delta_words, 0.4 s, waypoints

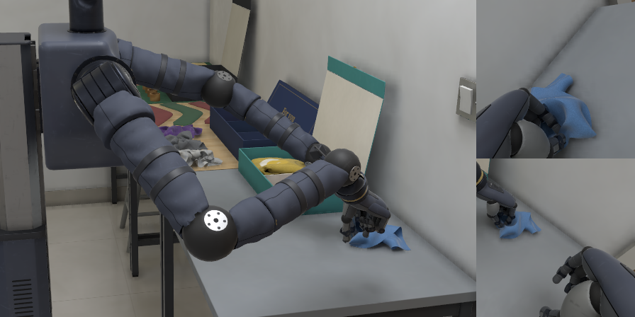R 268 628 1432, -12 97 21, 87 0 50, 22, tips 15 21 124, 15 73 125, 6 43 74, -10 40 66, -21 39 60. L 320 742 1695, 4 100 -1, -100 4 9, 0, tips 16 -41 123, 17 -56 124, 6 -45 63, -10 -43 56, -22 -42 51. Base. Camera 1556, 1 31 95, 100 -2 0

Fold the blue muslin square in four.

R left 15 up 8 away 5 tipaway 5 cw 2 close 1t500499499i500500500m500500500r500500499l500500500 L left 7 up 38 near 1 ccw 2 tipright 1t500491497i502509497m500500500r500500500l501500501 B500500500
